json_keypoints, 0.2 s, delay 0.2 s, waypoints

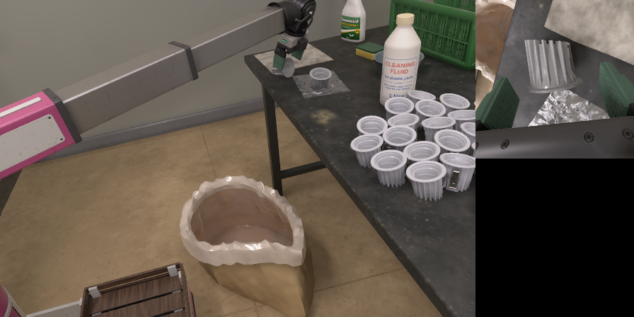R 937 535 820, -19 28 -94, 83 56 0, 94. Camera 554 -639 1263, 11 83 -55, 97 -22 -14
{"arm": {"points": [960.3, 500.4, 933.2, 890.2, 502.8, 820.4, 984.7, 566.3, 820.5]}}

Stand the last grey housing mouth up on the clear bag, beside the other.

{"arm": {"points": [956.8, 501.5, 913.9, 886.8, 504.3, 801.1, 982.0, 567.0, 801.1]}}
